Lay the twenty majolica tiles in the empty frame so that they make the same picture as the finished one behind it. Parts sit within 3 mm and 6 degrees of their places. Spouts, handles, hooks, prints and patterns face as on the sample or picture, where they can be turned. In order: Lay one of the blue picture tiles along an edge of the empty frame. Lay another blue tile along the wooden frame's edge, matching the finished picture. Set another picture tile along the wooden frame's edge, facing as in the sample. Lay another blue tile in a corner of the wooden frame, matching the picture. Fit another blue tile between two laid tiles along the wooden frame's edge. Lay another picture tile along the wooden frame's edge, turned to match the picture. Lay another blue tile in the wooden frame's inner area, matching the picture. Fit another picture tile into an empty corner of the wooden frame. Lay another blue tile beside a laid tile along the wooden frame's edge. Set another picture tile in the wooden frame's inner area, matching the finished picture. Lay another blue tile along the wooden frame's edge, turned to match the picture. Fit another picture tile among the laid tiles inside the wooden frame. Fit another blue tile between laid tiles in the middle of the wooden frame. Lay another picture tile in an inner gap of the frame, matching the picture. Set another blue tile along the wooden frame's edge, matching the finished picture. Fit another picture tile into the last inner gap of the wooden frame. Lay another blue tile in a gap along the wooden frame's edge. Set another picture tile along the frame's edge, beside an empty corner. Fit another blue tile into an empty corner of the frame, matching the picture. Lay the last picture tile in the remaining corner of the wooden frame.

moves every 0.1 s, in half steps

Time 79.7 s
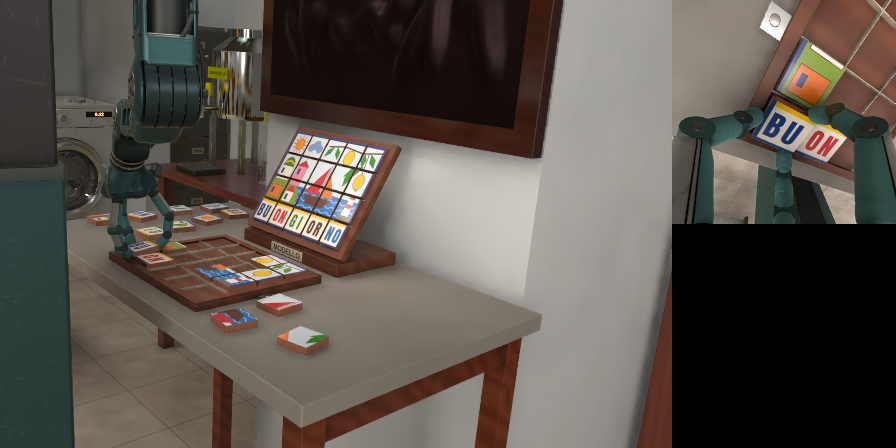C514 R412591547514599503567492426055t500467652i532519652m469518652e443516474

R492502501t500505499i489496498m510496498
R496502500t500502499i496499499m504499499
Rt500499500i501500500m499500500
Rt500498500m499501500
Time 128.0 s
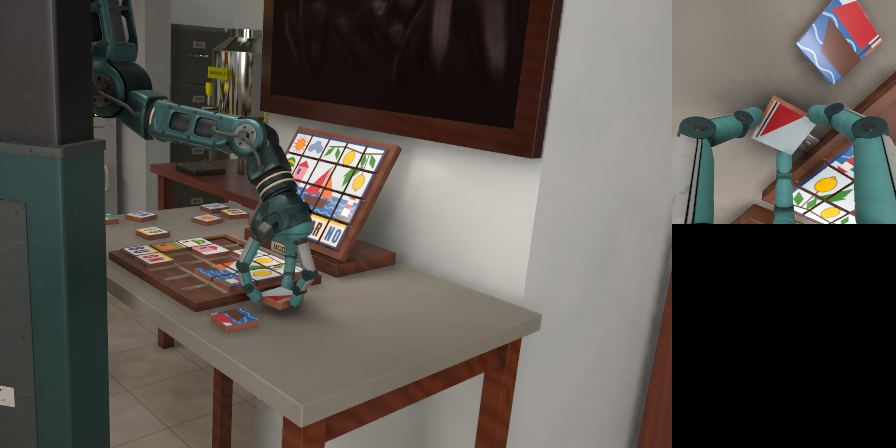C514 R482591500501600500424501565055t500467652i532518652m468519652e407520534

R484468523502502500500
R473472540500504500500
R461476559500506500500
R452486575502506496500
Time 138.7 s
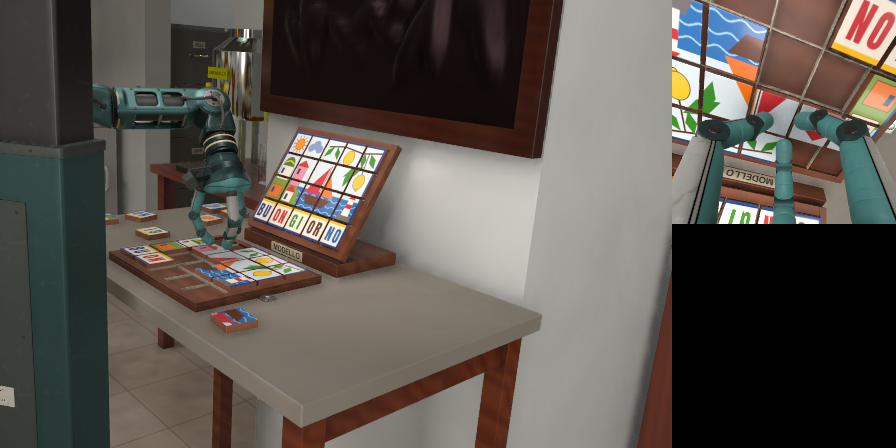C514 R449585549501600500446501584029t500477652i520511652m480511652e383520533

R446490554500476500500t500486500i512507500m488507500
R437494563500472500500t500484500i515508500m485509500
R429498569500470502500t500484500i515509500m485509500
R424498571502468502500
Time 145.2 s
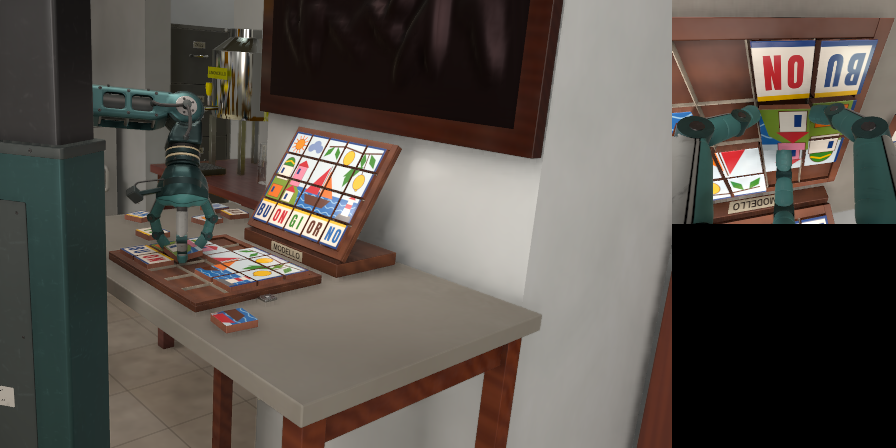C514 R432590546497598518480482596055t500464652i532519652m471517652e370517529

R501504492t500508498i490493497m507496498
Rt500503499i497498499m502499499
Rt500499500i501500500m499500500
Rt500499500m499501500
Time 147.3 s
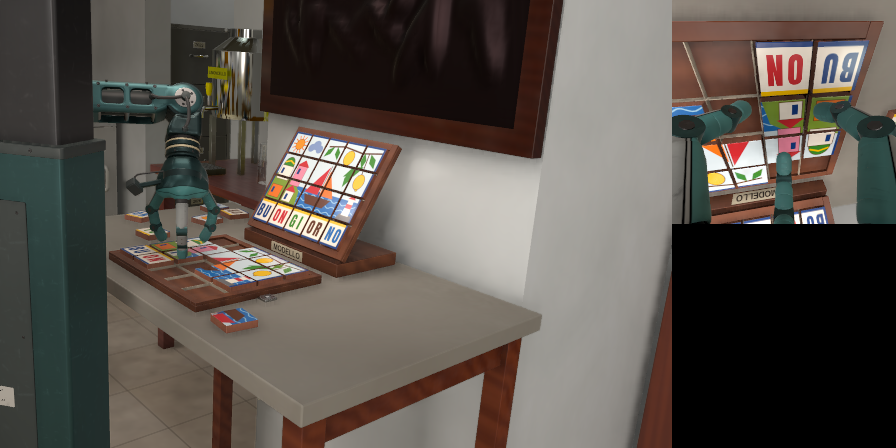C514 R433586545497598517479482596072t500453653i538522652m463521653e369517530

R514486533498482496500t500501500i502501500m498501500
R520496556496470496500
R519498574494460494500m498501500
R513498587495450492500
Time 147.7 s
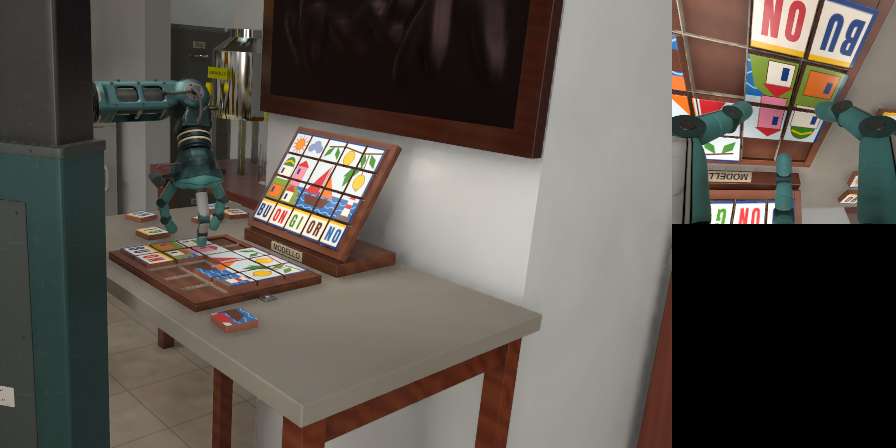C514 R436584558498599513454487588074t500454653i539523652m461522653e376519526

R503498596495444492500
R494498600495442492500
R490500602494442494500
R488500603496442496500
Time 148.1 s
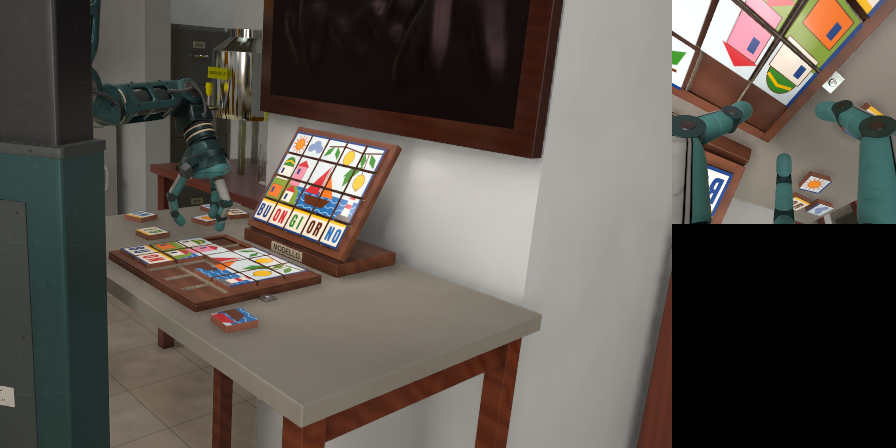C514 R435584581499600507420495560074t500454653i539523652m461522653e388521529

R486500605496444496500
R484500605496444496500
R484500605496444498500
R486500603498442498500
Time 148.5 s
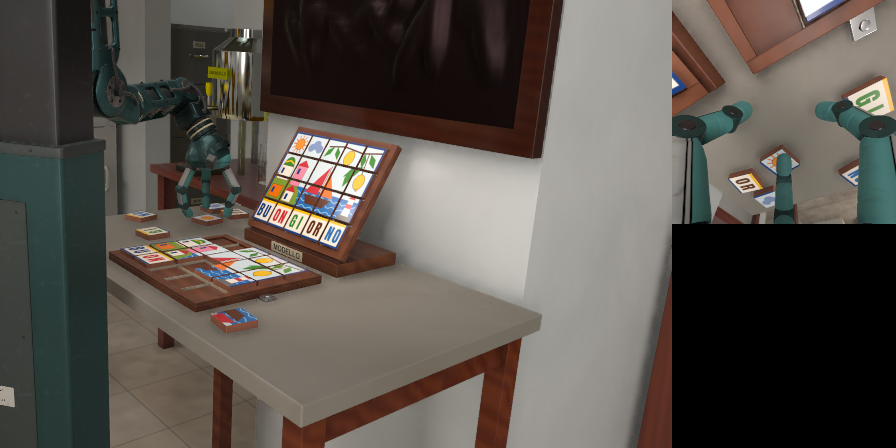C514 R432584604500600503402499521074t500454653i539523652m461522653e395521541

R486498603498442498500
R486498605498444498500
R488500605498444498500
R488502605500444500500
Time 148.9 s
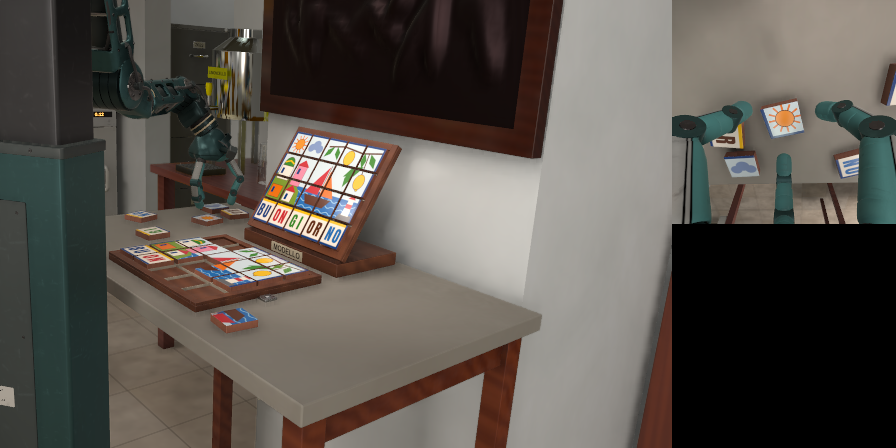C514 R429584627500600500403501477074t500454653i539523652m461522653e398519557

R488502603500444500500
R490506602500446500500
R491510596500450500500
R492514580502458500500
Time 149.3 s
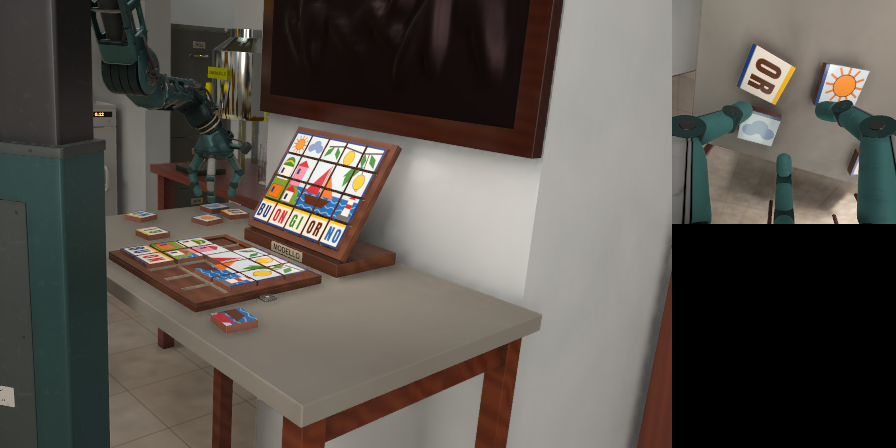C514 R427586649501600499420500441074t500454653i539523652m461522653e400513574

R493518560502468500500
R497516540502480500500
R498512526502488500500
R499508512502492500500
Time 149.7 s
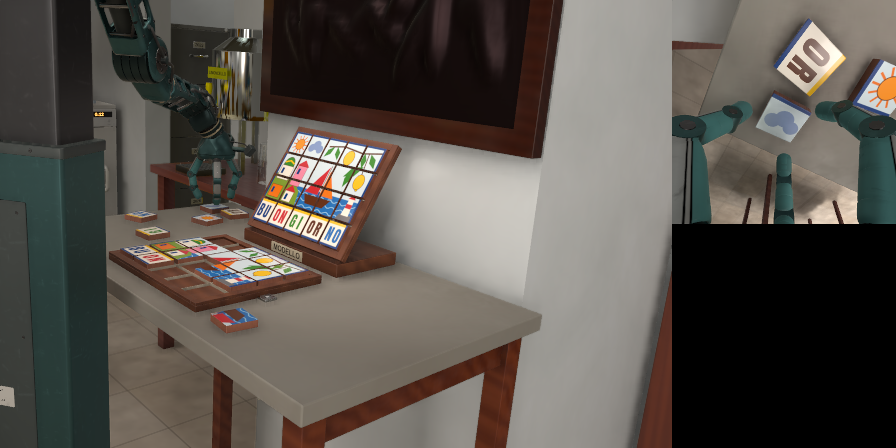C514 R426589657501600500429500429074t500454653i539523652m461522653e402508584

hold
hold
hold
R500518500t500501500m501500500
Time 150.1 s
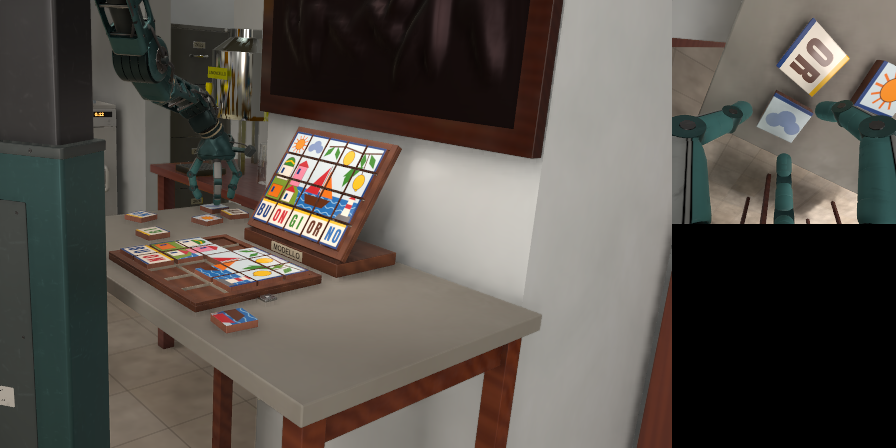C514 R426590657501600501430501429074t500454653i539523652m461522653e402508584

R500534500t500505499i495497499m505497499
R500530500t500503500i498499500m502499500
R500514502t500507500i494497500m506497500
Rt500507500i492495500
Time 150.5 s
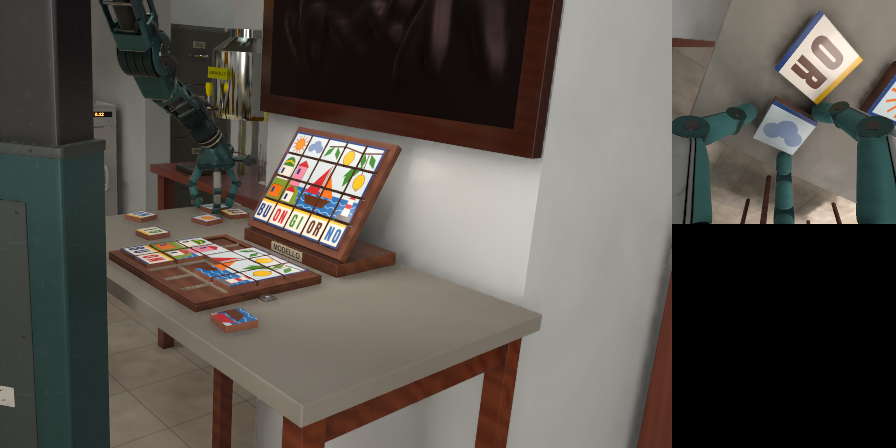C514 R426595657500600500430501429063t500460653i535520652m465520652e403505588

R500500500i496498500
Rt500505500i501500500m501500500
Rt500503499i497498499m505497499
Rt500505498i491495497m510494497
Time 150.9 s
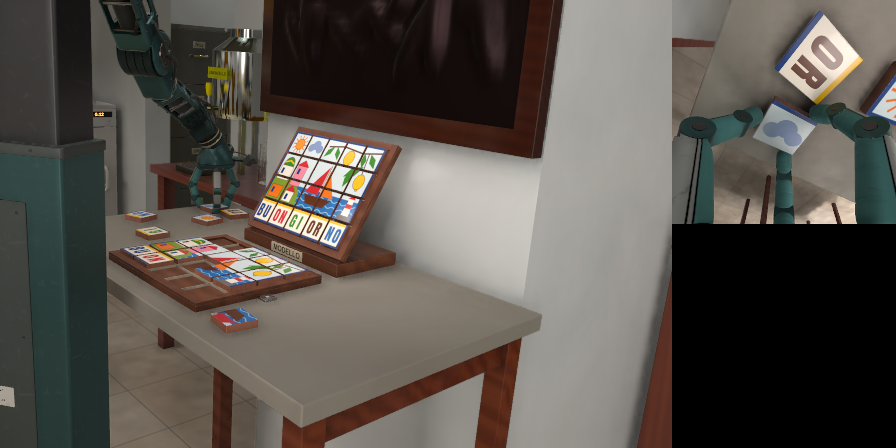C514 R426595657501600501430501429057t500466652i533519652m467519653e403505588

Rt500508497i486492496m514492496
R500498500t500507498
R500482500
R500466498500502500500
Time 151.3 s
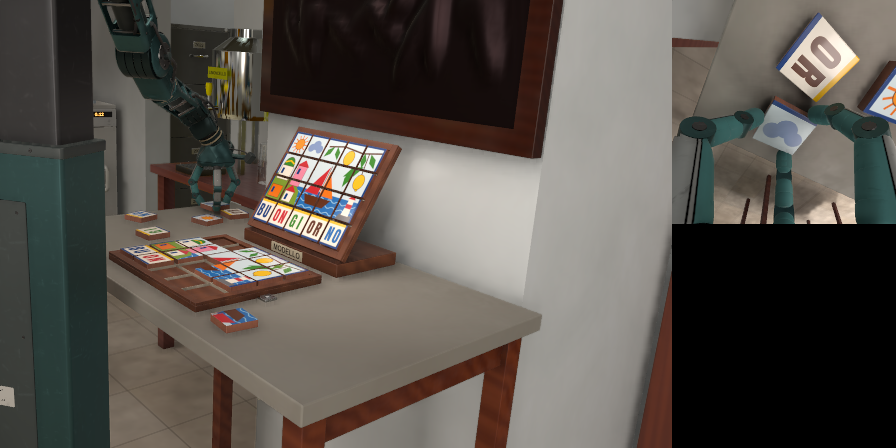C514 R426593658501600501430501429054t500468651i532519652m468518652e403506587

R501466492500512500500
R501476482498524500500
R504480474498538500500
R506480468500548500500
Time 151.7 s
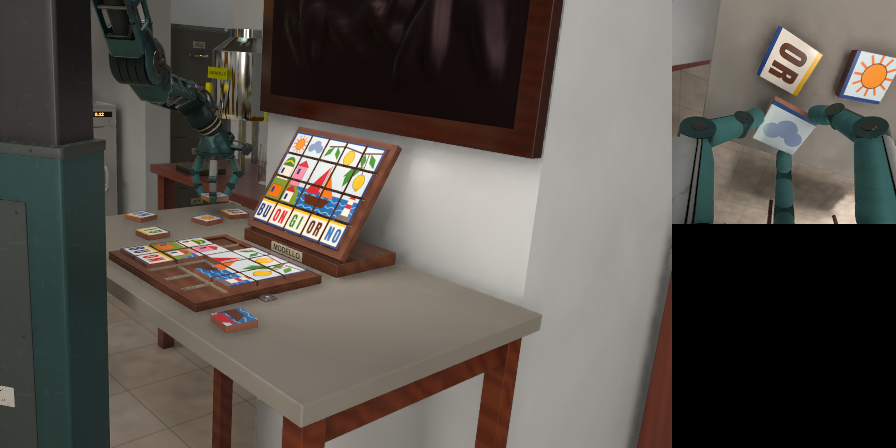C514 R427587653500600500416500447054t500468651i532519652m468518652e401509582

R507484462500558500500
R509488457500564500500
R509492455498566500500
R509494455498568500500
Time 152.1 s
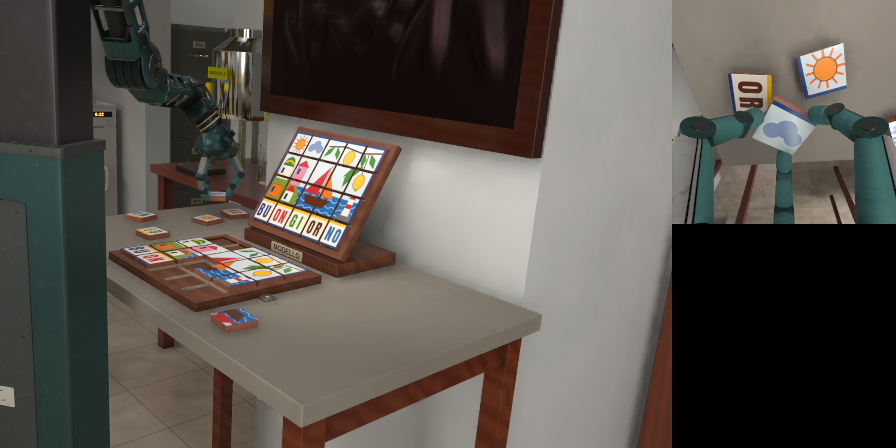C514 R429585643500600500400500493054t500468651i532519652m468518652e400511579

R509496457500568500500
R509498455500568500500
R509498455502566500500
R507498454504566500500
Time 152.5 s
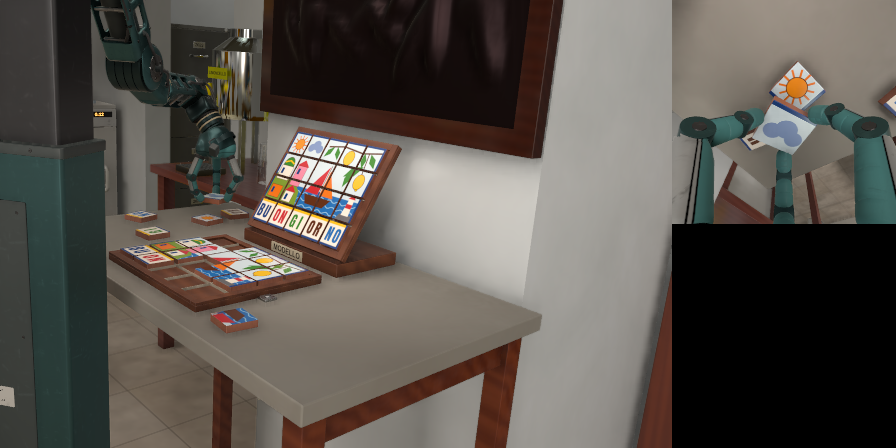C514 R431584633501600502410500543054t500468651i532519652m468518652e401512577

R507496454510564501500
R509494455516564501500
R507492454522562500500
R507492456526560500500
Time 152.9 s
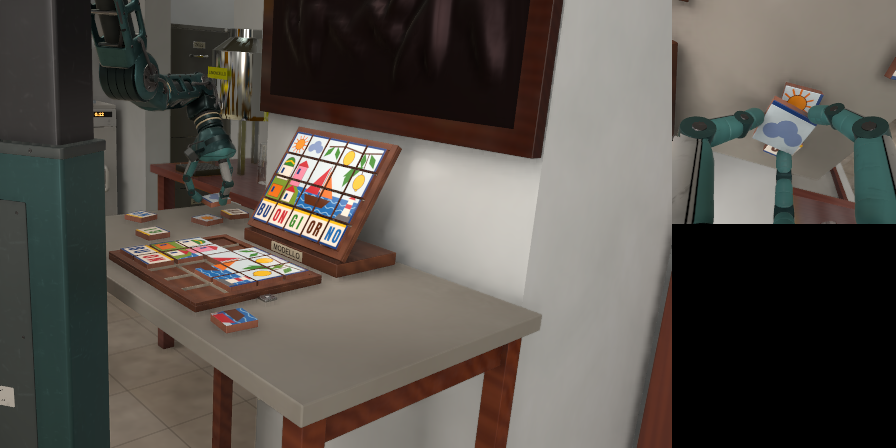C514 R432583624505599515440491580054t500468651i532519652m468518652e402516568

R507492456528560502500
R507490456530560502500
R507492456530560502500
R507492456530560504500
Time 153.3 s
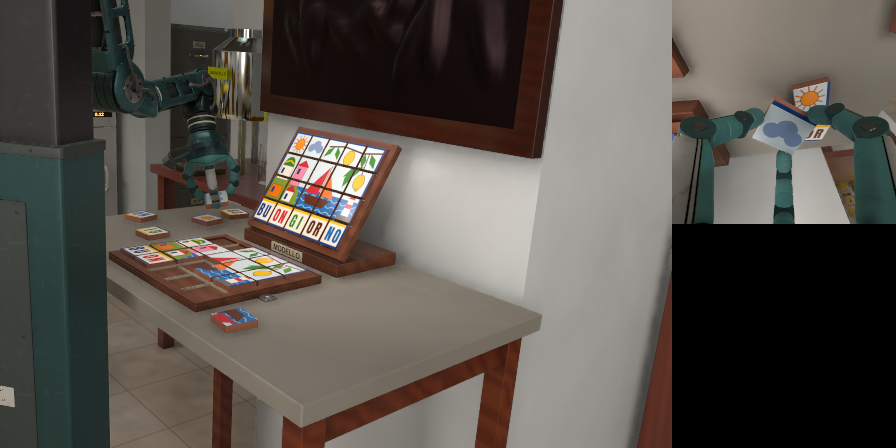C514 R434581615514593533482470594054t500468651i532519652m468518652e399520553

R509494457527560508500
R509496457523560510500
R511496459519562511500
R511496459517562513500
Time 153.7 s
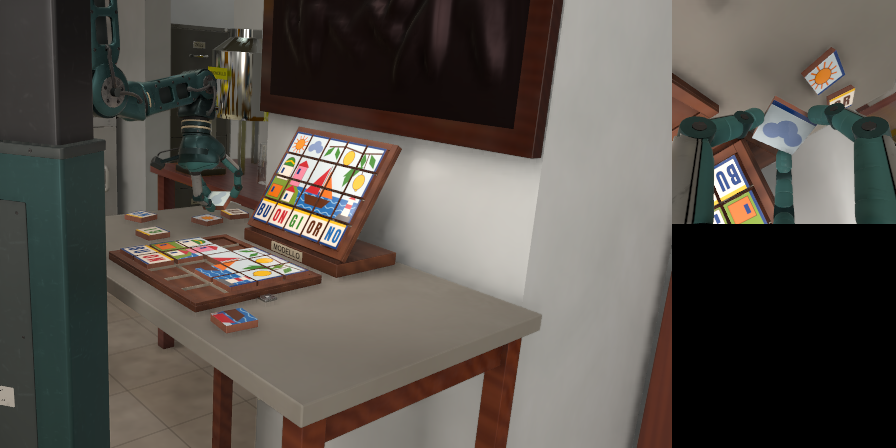C514 R437579605525588540528454584054t500468651i532519652m468518652e395521541

R511498457515562515500
R513500457513564517500
R515500457511564517500
R515502457509564515500
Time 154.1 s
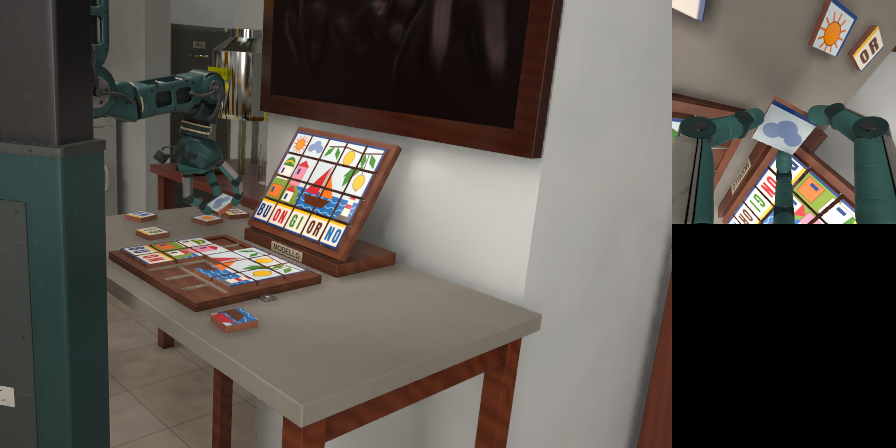C514 R440579596532588534569453556054t500468651i532519652m468518652e391521536

R515502457507564515500
R517502457507564517500
R519504459505566518500
R521506459501566518500
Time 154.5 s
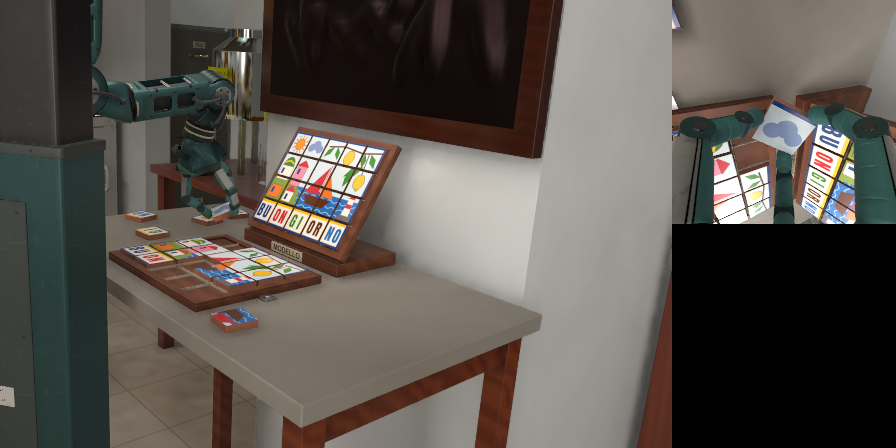C514 R444580586534592521592463512054t500468651i532519652m468518652e389521534

R521506459498564520500
R523506460498562520500
R523508460497562520500t500505499i487494497m513494496
R523510462493560519500i487494497m513494496
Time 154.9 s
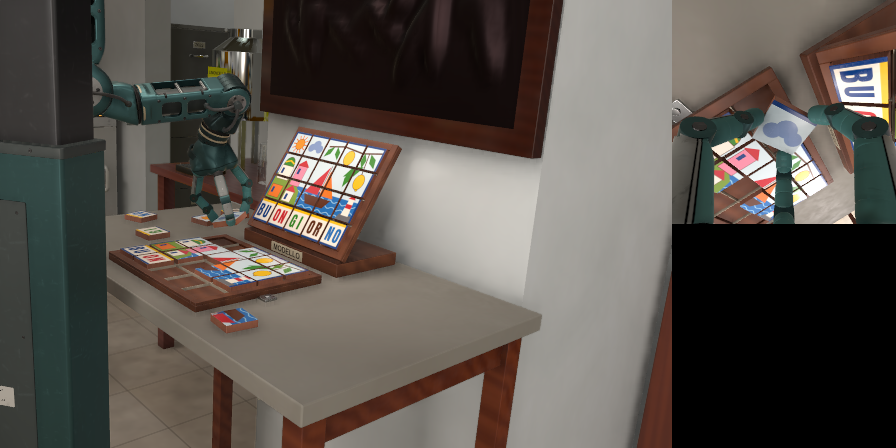C514 R448582576525597504592477468054t500468651i532519652m468518652e391521537

R523512464488558525500i487494497m513494496
R523516464488556529500i487494496m513494496
R521514467488550527500i487494496m513494496
R518512471488540521500i487494496m513494496
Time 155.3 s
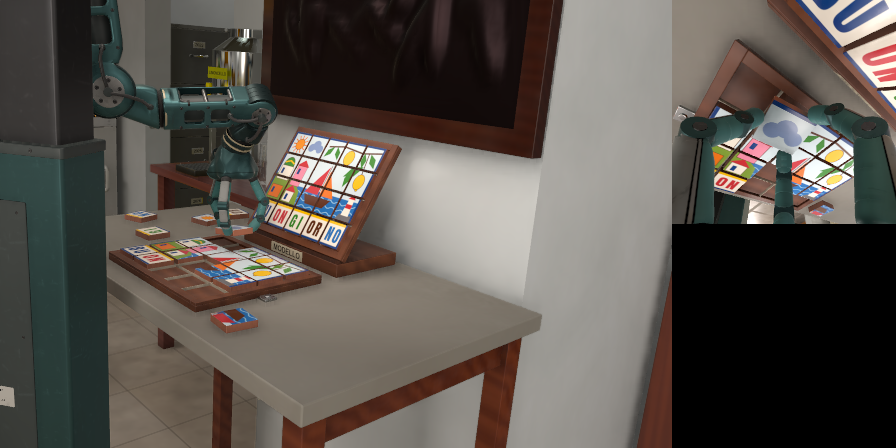C514 R452585568504599489575490435054t500468652i532519652m468518652e400521541

R512508479491528513500i487494496m513494496
R507506486495518508500i487494496m513494496
R502502494498510502500i487494496m513494496
R500500498i487494496m513494496
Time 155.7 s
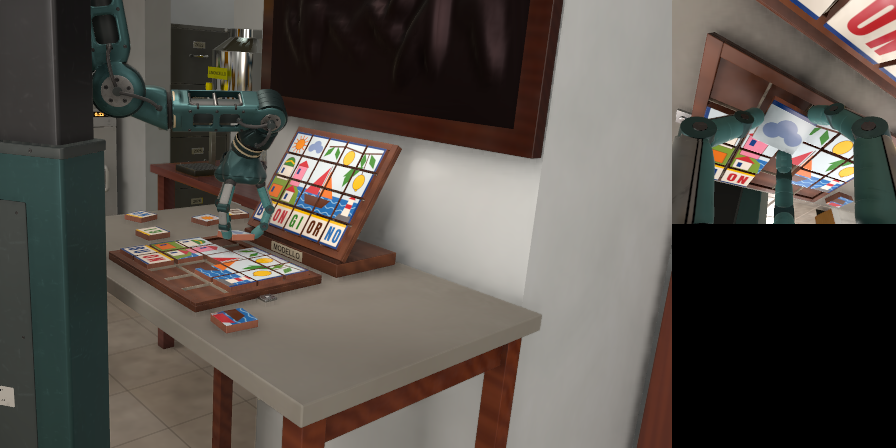C514 R454586566497599485567491426054t500468652i532519652m468518652e405521542

Ri487494496m513494496
Ri487494496m513494496
R500502500i487494496m513494496
R500512502i487494496m513494496
R500524502i487494496m513494496
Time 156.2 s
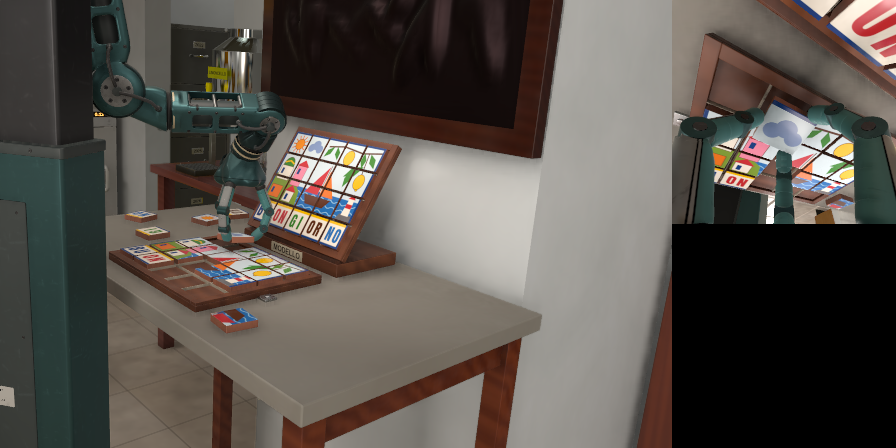C514 R454588566497599485567491427054t500468652i532519652m468518652e405521542

R500522502i487494496m513494496
R500514504i487494496m513494496
R500508506i487494496m513494496
R500504506t500504499i490496497m510495497
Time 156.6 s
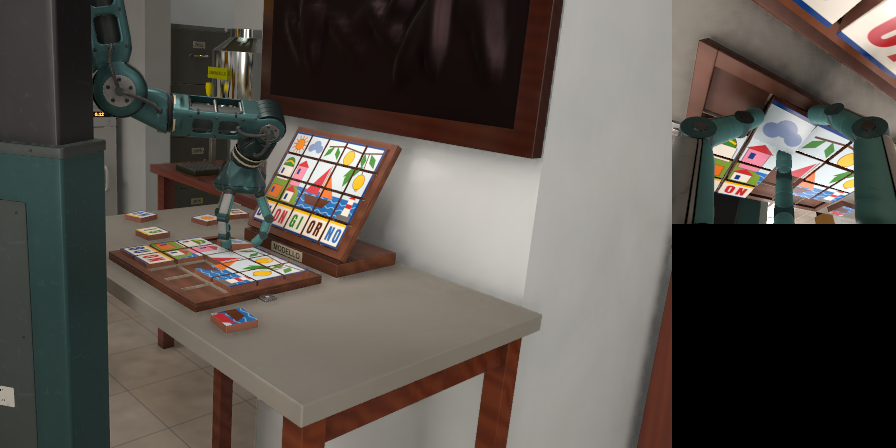C514 R454591567497599485567491427054t500468652i532519652m468518652e405520542

R500502504t500501499i496498499m503498499
R500502502t500499500i501500500m499500500
Rt500499500i501501500
Rt500498500i502501500m499501500
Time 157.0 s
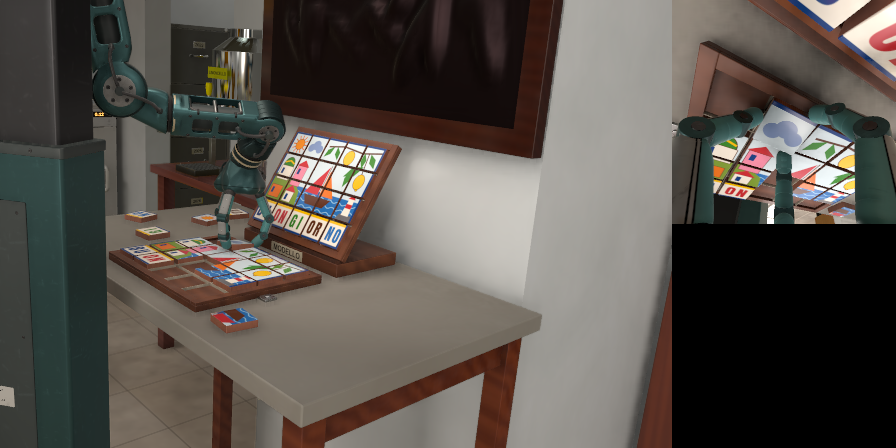C514 R453591567497599485567491427057t500466652i533519652m466520652e405520542

Rt500497500i502501500m498501500
Rt500493500i505503500m496502500
Rt500493501i506504501m496503500
Ri507504501m497501500
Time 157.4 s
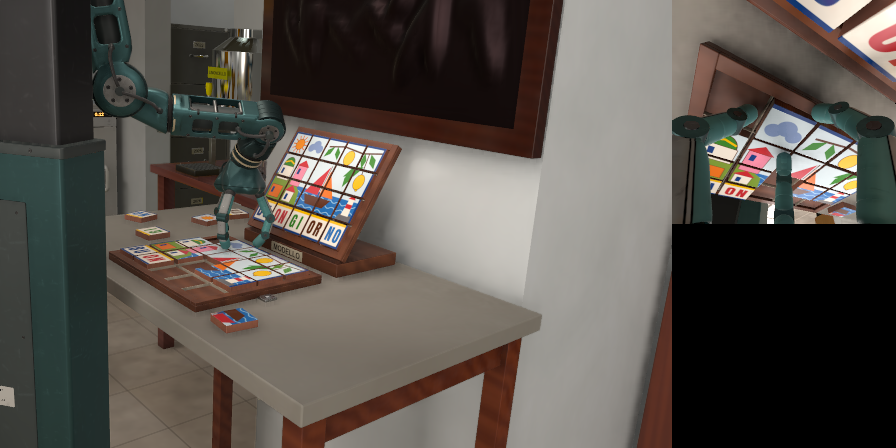C514 R454591567497599486567491427067t500459652i536521652m462522652e405520542

Rm499500500
Rt500499500i506503501m501500500
R502498500t500499500
R502478500
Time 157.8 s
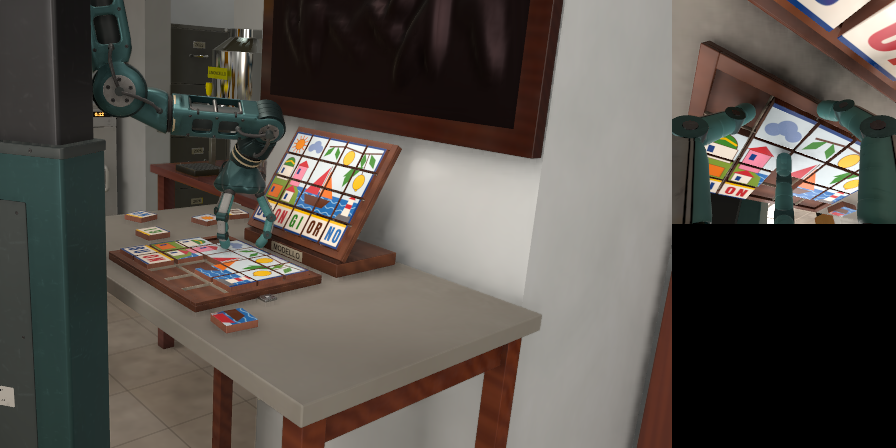C514 R454591567497599485567491427073t500458652i542524653m463522652e405521542

R500460498500498500500i499499500
R499468490502494496500i496498500
R499482482505488488500t500497500i498499499m498501500
R502486470508480477500
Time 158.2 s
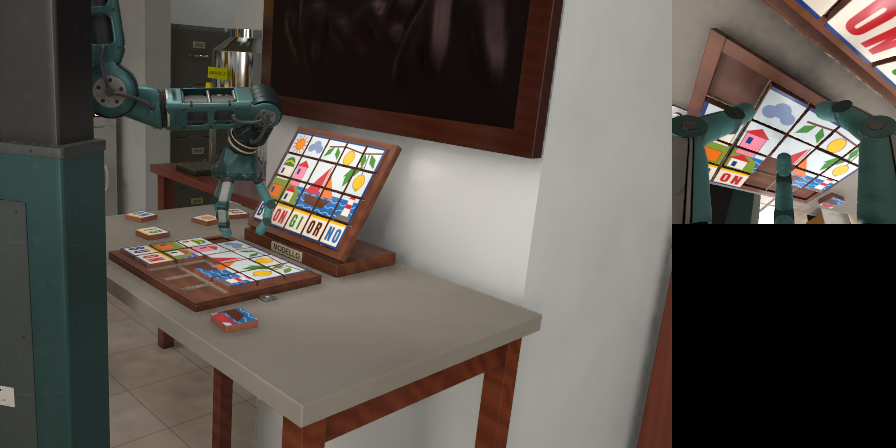C514 R454584564505599489572488431072t500456652i539523652m462522652e402521541

R503486460509474467500
R502486452505470464500
R504486446498466468500
R507490440490462471500
